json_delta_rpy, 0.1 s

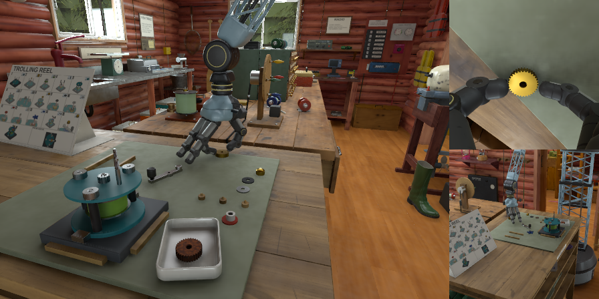R 734 -368 926, 0 -1 -100, 68 74 -1, 39, tips 0 -32 158, 30 124 157, 0 30 160, -30 122 159. Camera 551 377 1223, 21 -91 -35, -97 -23 1

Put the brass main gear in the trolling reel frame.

{}
